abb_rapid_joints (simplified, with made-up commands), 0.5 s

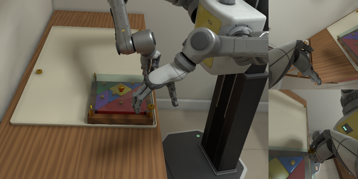R joints 107 19 -100 94 -51 93 34, 379 38 93, 0 -1 -100, -63 -78 1, 18, tips 16 33 134, 25 68 135, 6 67 134, -12 46 60. L joints 50 121 -44 141 84 -50 53, 473 424 233, 0 0 -100, -100 0 0, 104, tips 9 10 133, 25 -112 135, 6 -113 135, -11 -113 131. Torso joints 628. Base. Camera 750 1144 810, -23 -79 -57, -97 24 6
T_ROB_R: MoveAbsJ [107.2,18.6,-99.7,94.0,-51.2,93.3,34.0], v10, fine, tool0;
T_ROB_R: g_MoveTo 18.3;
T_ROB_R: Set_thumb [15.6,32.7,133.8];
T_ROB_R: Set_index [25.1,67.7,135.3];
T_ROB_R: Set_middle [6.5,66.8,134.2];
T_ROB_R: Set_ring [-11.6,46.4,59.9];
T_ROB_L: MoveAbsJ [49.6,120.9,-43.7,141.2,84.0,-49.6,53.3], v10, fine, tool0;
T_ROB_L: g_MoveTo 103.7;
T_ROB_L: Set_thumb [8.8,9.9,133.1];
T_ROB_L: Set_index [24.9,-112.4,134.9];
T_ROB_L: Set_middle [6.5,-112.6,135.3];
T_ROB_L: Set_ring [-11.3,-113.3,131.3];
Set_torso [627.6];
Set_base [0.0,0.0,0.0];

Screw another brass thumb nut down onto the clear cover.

T_ROB_R: MoveAbsJ [101.2,33.3,-101.9,101.5,-37.5,66.3,74.9], v150, fine, tool0;
T_ROB_R: g_MoveTo 3.4;
T_ROB_R: Set_thumb [15.6,50.7,128.8];
T_ROB_R: Set_index [23.7,60.0,132.9];
T_ROB_R: Set_middle [6.5,62.8,133.2];
T_ROB_R: Set_ring [-11.1,46.2,60.2];
T_ROB_L: MoveAbsJ [49.6,121.1,-43.8,141.2,84.1,-49.5,53.2], v10, fine, tool0;
Set_base [0.0,0.2,0.0];
